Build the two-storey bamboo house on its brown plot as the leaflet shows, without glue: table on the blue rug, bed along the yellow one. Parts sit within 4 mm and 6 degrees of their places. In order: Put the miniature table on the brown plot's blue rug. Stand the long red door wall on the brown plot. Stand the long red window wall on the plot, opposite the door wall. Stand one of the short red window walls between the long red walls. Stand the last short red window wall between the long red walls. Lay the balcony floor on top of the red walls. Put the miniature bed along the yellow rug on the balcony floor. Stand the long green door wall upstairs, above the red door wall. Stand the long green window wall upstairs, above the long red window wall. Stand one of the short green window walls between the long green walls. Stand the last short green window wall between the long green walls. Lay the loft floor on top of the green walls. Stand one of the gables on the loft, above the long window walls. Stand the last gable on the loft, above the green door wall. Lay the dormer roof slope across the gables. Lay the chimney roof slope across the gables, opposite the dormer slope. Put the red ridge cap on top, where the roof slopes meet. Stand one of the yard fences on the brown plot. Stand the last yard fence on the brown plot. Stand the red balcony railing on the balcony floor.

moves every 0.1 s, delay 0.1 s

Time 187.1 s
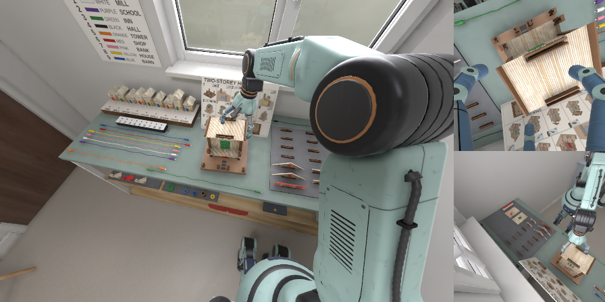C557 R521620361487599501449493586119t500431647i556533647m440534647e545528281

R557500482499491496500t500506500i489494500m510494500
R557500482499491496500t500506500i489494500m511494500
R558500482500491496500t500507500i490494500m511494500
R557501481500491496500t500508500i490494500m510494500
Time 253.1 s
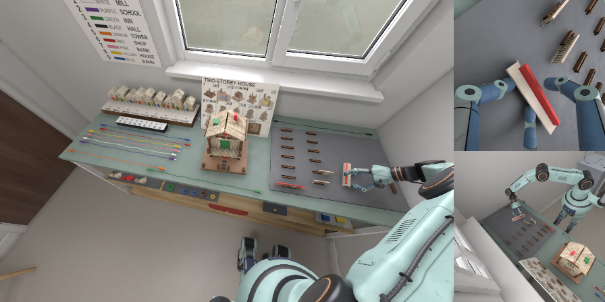C557 R656677323445580523497470595051t500466646i528516647m471519647e627579273

R511488495499500499500t500503500i494497499m506495498
R508484497498500495500t500510498i491495497m511492496
R503483501496500490500
R497485506492500482500t500507500i498499501m502499501
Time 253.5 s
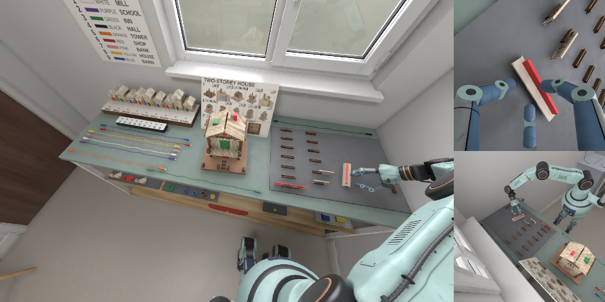C557 R659671322451585521495473596035t500472645i520512644m479512644e625573272

R491488509489500476500t500502502m500500503
R487490511487501472500t500502501i500500502m500500502
R486492512487501472500t500504501i498499501m503498501
R487495512487501472500t500503499i497498499m503498499
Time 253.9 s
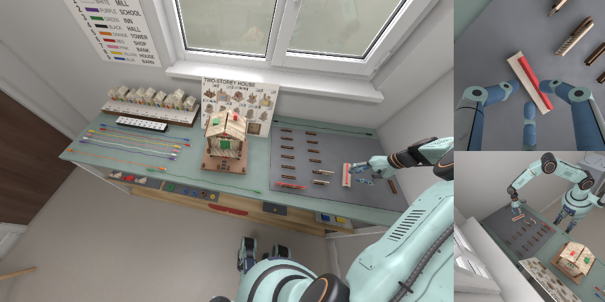C557 R656667326487599505490493599032t500476647i520512646m479512647e610554279

R488499511487501471500t500502500i499499500m502499500
R487501512487501471500t500503499i496498499m504497499
R487502512487501472500t500499500i501501500m499500500
R489502511489500476500t500500501i501500500m499500500
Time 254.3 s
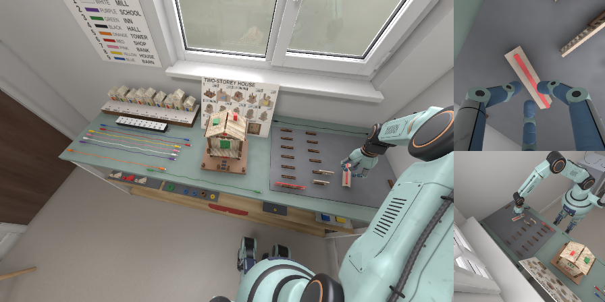C557 R652667330528595487493516599025t500479646i518510646m482510646e595550287

R492503508491500481500t500499501i501501501
R496502505495501488500
hold
hold
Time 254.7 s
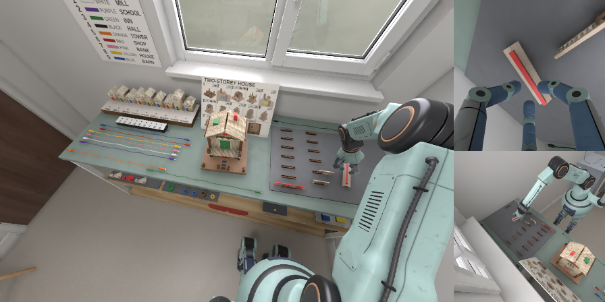C557 R650667333544587479498524597028t500478647i519511647m481511646e590552292

hold
R504506497501499501500
R508512495501498501500
R509514495
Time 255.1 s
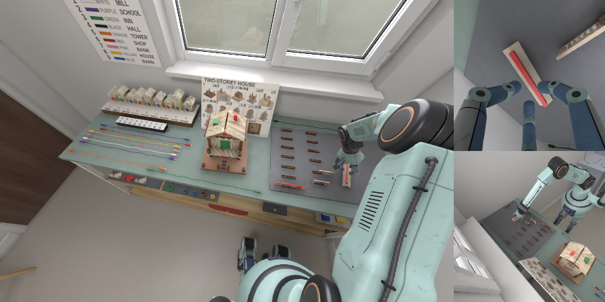C557 R652670332544588481496523597028t500478647i519511647m481511646e591553292

R508513497501500500500
R507513498501500500500
R506511497
R504506498
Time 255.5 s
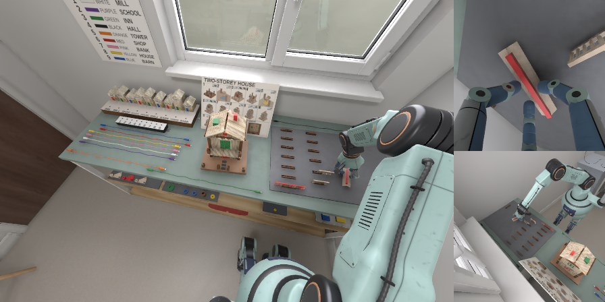C557 R655675330544588481496523597028t500478647i519511647m481511646e594557293

hold
hold
Rt500506500i496497500m504498501
hold
Rt500506500i495497500m504498500
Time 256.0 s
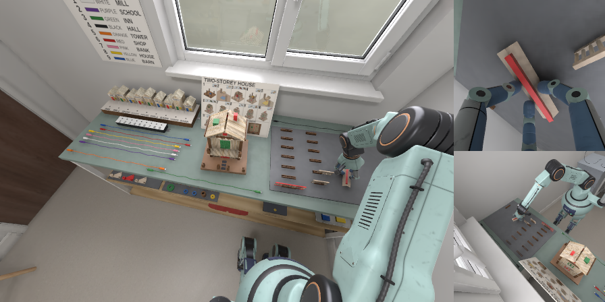C557 R655676330544588481496523597024t500481647i517510647m482510647e594557293

Rt500506499i495497499m506497499
Rt500506499i494496499
Rt500506499i494496499m505497500
Rt500506500i494496499m504498500
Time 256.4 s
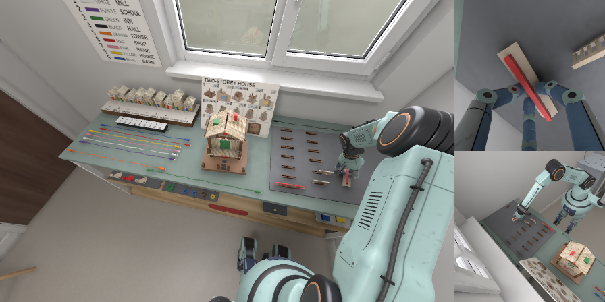C557 R655675330544588481496523597014t500486647i515509648m488507646e594557293

Rt500503500i493496499m505498500
Rt500500499i493496499m505498500
Rt500499499i497498498m505497500
R501503499m506498499
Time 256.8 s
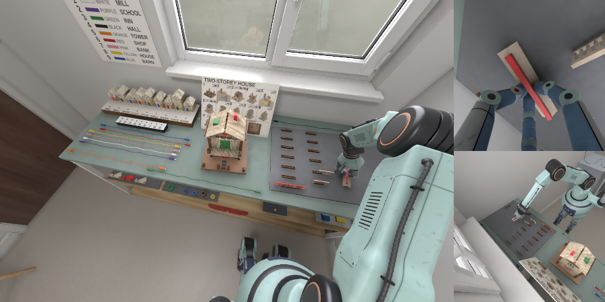C557 R655675330544588482496522597010t500488647i514507649m490504648e594557293

Rt500507498i489495495m507498496
Rt500512495i483491492m513496492
Rt500514492i478488487m517493488
Rt500512493m515495490
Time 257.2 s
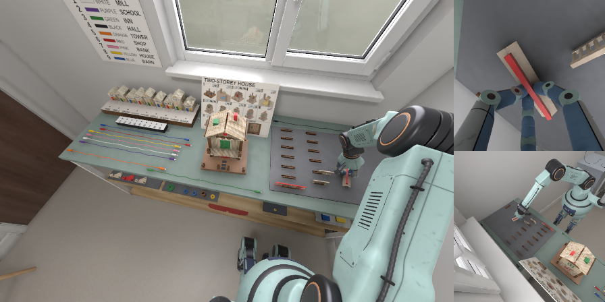C557 R655675330544588482496522597005t500491646i513508648m493502646e594557293

Rt500509496i483488490m511497494
Rt500508496m511496493
Rm512495493
Rt500509495i482488489m514495492
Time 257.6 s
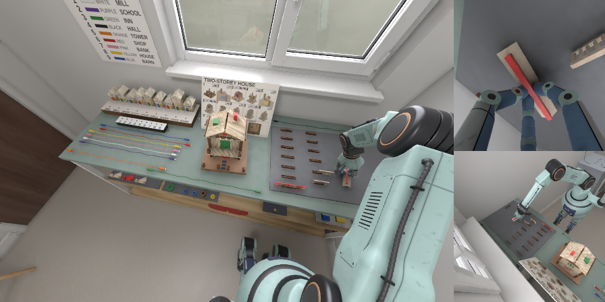C557 R655675330544588482496522597004t500491646i512508648m494501645e594557293

R501502499t500510495i481487488m515494491
R501497499
R501492499500499501500
R500487500502498504500t500512494i480487488
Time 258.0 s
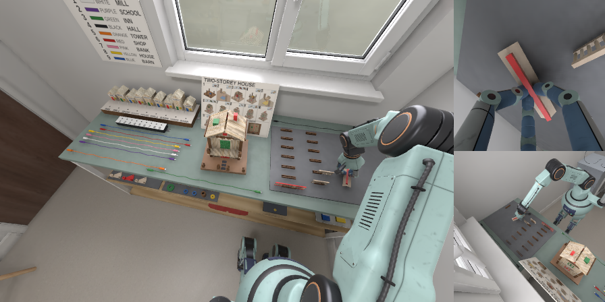C557 R655674330543588482495523597004t500491646i512507648m494501645e593556292

R498485501503498508500
R498485500504497513500
R499483499506495518500
R499482499507494520500
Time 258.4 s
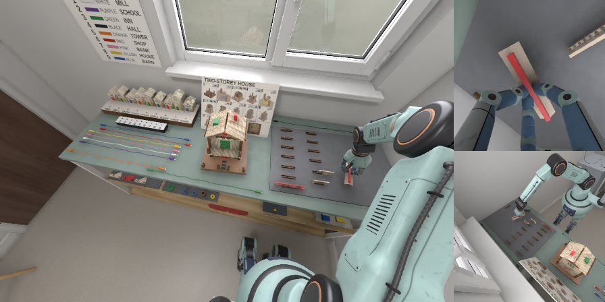C557 R654667330527596489487515598003t500491646i512507648m494501645e596549286

R498482500507494520500
R498484500507494519500
R499487500506495517500
R499492500504497511500
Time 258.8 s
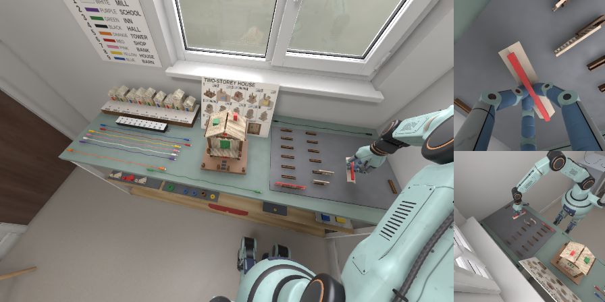C557 R652660330501600500476500597003t500491646i512507648m494501645e601547281

hold
hold
hold
R501488500
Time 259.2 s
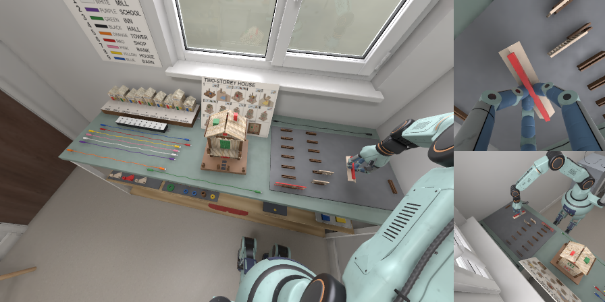C557 R652660330498600501475498597003t500491646i512507648m494501645e602547280

R501473501
R500460501
R500453500
R500451500
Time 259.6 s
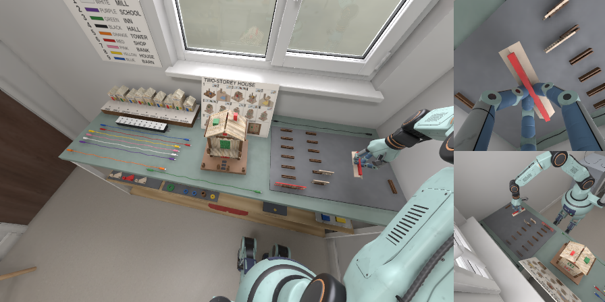C557 R652644330498600502475498597003t500491646i512507648m494501645e598540276

R499451500
R494451502
R489452503
R482455505
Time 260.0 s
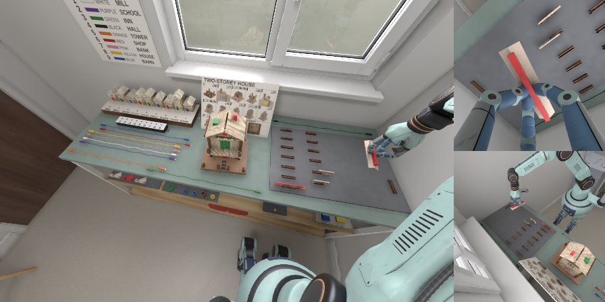C557 R649623331498600502476498597003t500491646i512507648m494501645e593532272

R474459507500499501500
R466466509500498501500
R460474510499498501500
R456483512499497501500
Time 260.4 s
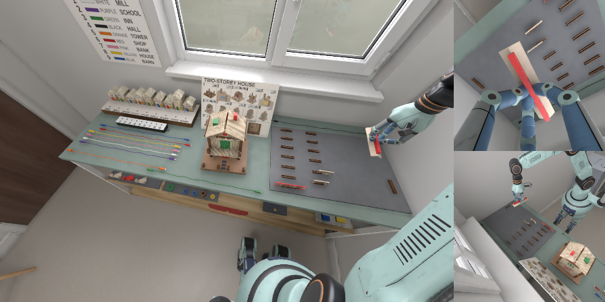C557 R636607335498600501474498596003t500491646i512507648m494501645e584525269

R453490512500497501500
R452495512500498501500
R451498512500498501500
R451500512500498501500
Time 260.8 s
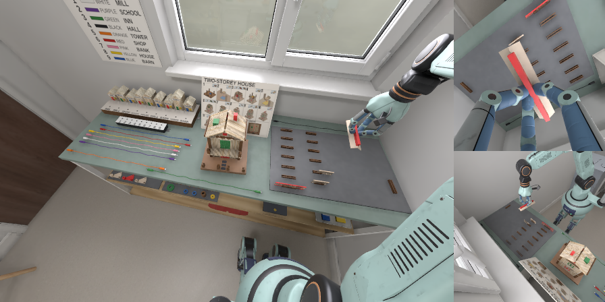C557 R615605340497600501470498595003t500491646i512507648m494501645e574520267

R451500512500498501500
R451499513500498501500
R451499513500498501500
R452500512500498501500
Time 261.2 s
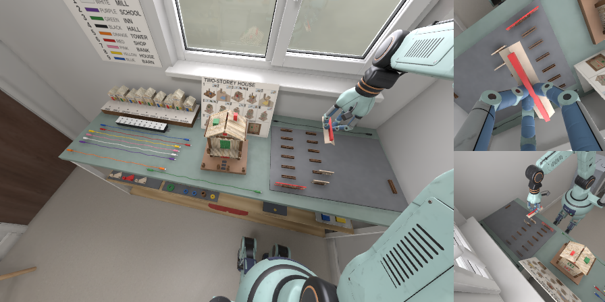C557 R593604346497600501467498594003t500491646i512507648m494501645e567518267

R452500512500498501500
R452500512500498501500
R451500512500498501500
R451500512500498501500
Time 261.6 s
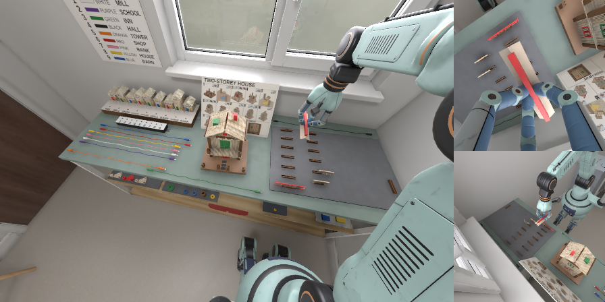C557 R572604351496600501465498593003t500491646i512507648m494501645e561518268

R451500512500498501500
R451500513500498501500
R451500513501497501500
R451500513
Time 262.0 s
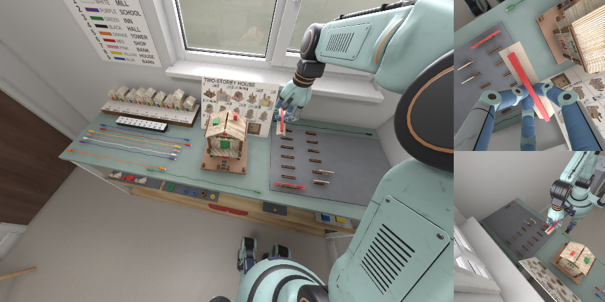C557 R551604357496600501461498592003t500491646i512507648m494501645e554520272

R451500512500498501500
R452500512500498502500
R452501512500498502500
R451501512500497501500
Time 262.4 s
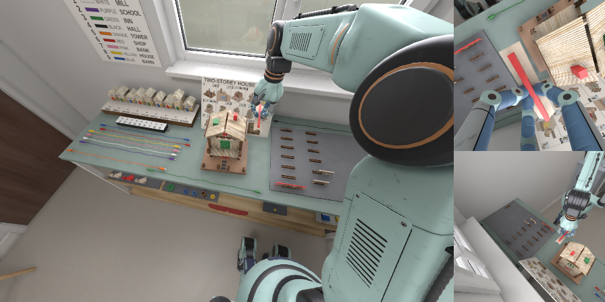C557 R529604362494600501459497591003t500491646i512507648m494501645e547525278

R452502512500497501500
R452505512500498501500
R455507512501498501500
R466511509
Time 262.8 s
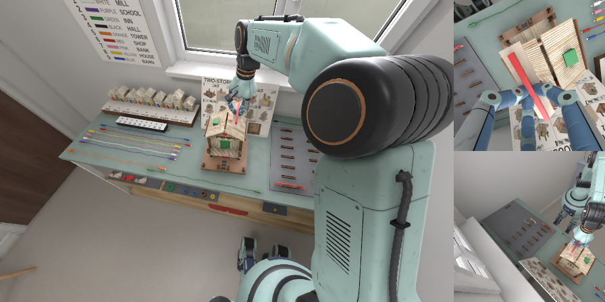C557 R509606367494600500455497589003t500491646i512507648m494501645e538532285

R478513505
R490509503
R497503501
hold
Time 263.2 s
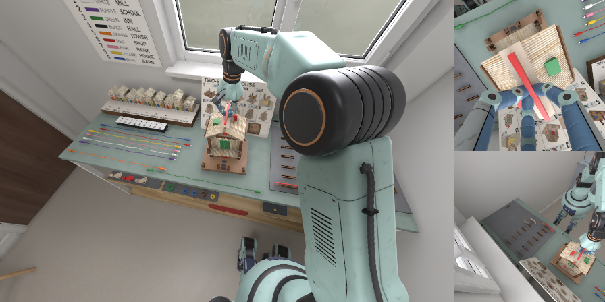C557 R503610369494600501455496589003t500491646i512507648m494501645e535535287

hold
R499504500
R498509501499500500500
R498509501
R499507500
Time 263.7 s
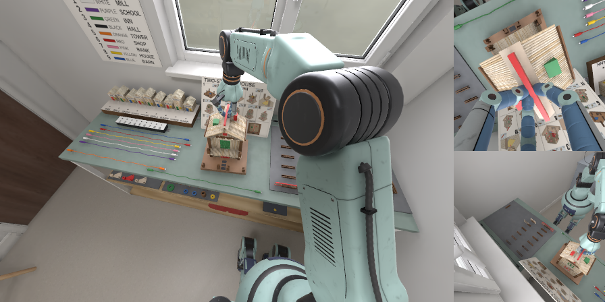C557 R502612369493600500455497589003t500491646i512507648m494501645e534536288

R500507499
R500507500
R500507501
R500507500
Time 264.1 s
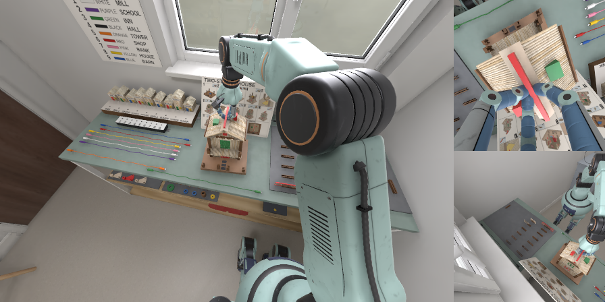C557 R502615369493600500455497589003t500491646i512507648m494501645e534537289

hold
hold
hold
Rt500506497i490493495m508497496
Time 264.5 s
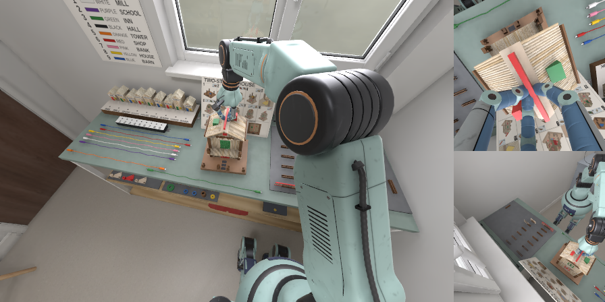C557 R502617369493600500455497589003t500491646i512507648m494501645e534537289

Rt500499500i499500500m501500500
Rt500498500i502501500m498501500
Rt500496500i503502499m496502500
Rt500492500i507503498m491506500
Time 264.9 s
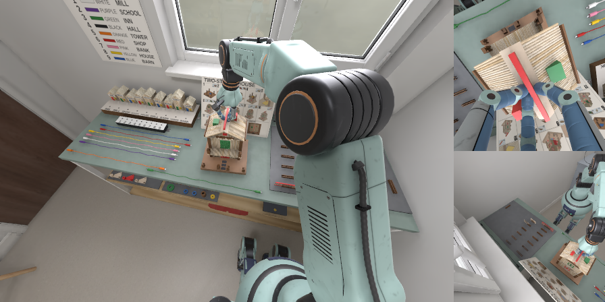C557 R502617369493600500455497589008t500489646i514509649m492501646e534537289

Rt500492500i506502498m491507501
Ri503501499m493506501
Ri500499500m497504501
R500494500
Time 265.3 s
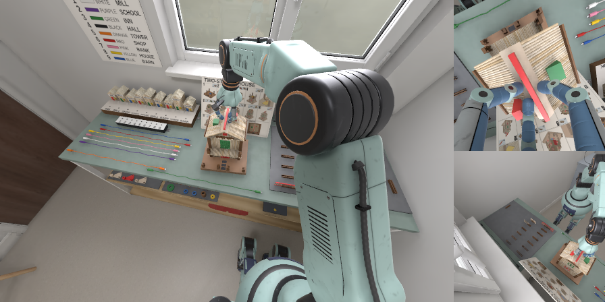C557 R502617369493600500455497589024t500481646i519511647m483508646e534537289

R500484500i499499500
R503480499
R508484498
R520495495500496500500t500501500i496498499m503499499
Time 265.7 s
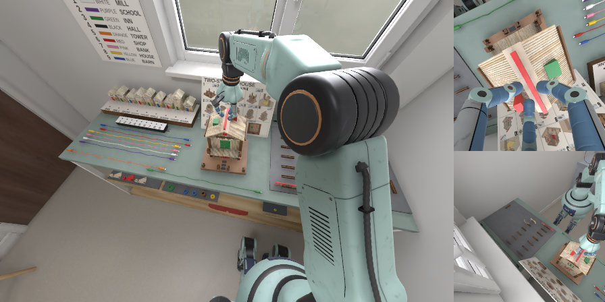C557 R503611369493600500455497589024t500481646i518510647m483509647e535535287

R535508490500490499500t500505498i491495496m508496496
R548516487500484499500t500502500i496498499m503498499
R554521485500480499500t500506498i493496497m507496497
R557524484500479499500t500500501i499500500m500500501
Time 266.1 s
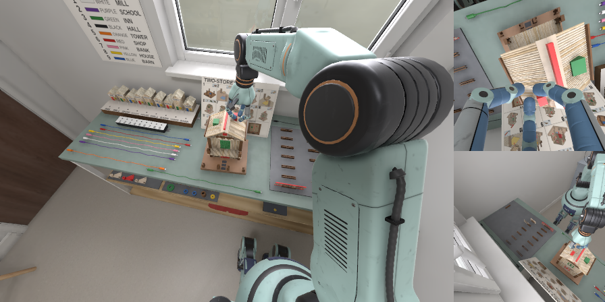C557 R519615364494600499440497580014t500484646i512507645m488507645e544529283

R557524484500480499500t500505498i494497497m505497498
R556524484500480499500t500497502i505503503m495503503
R557525484500480499500i505503503
R557524484500481499500
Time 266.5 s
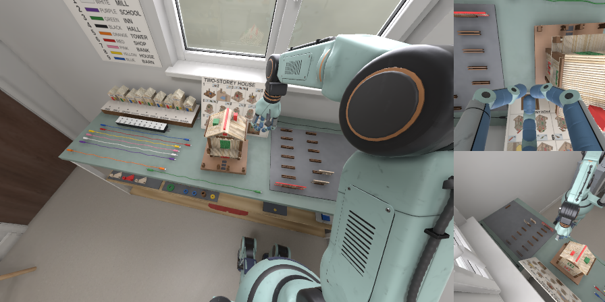C557 R544625357495600498418497558011t500485646i511506645m489506645e553526280

R557524484500482498500
R556524484501481498500
R557525484501481499500
R557524484500481499500
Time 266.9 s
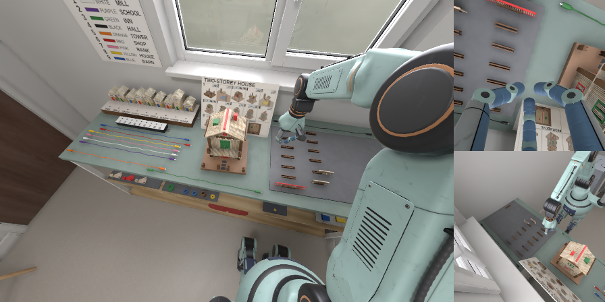C557 R569636350497600498405498532018t500483647i514508647m485508647e562527279

R556524484500481499500
R556524485501481499500
R557525484501481498500
R557525484501480498500
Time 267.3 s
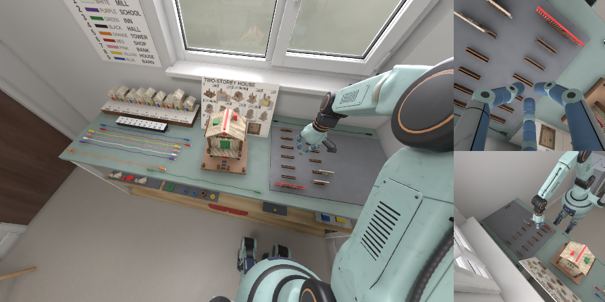C557 R594647343498600498400498505018t500483647i514508647m485508647e573531281

R556525485501479499500
R554526485501479499500
R549525486501481499500
R539523489501486499500
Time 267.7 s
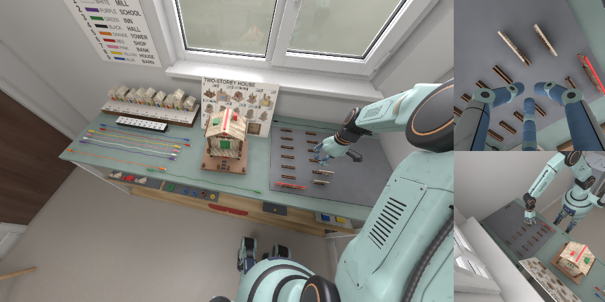C557 R618658336499600499403499474018t500483647i514508647m485508647e585538283

R527520493
R515513496
R506506498
hold
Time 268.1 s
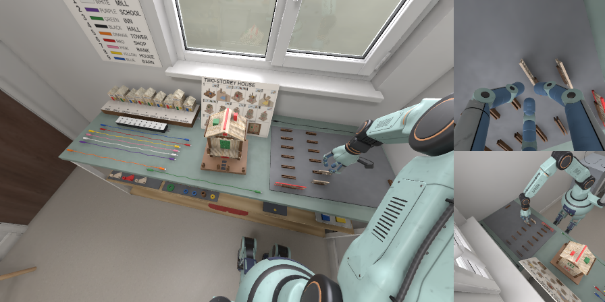C557 R628665333500600499406500466018t500483647i514508647m485508647e591542284

hold
hold
hold
R499511500501500499500
